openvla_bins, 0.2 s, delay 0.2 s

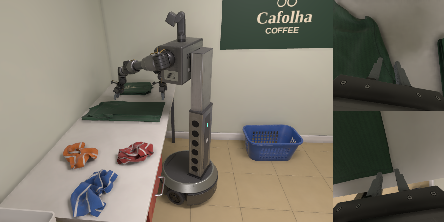R -33 -124 2135, 4 90 43, 14 -43 89, 33. L -475 -130 2185, -38 76 53, 40 -39 83, 33. Base. Camera 1723, -4 -89 -46

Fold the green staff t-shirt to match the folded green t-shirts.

128 128 128 128 128 128 77 128 128 128 128 128 128 76 128 128 128
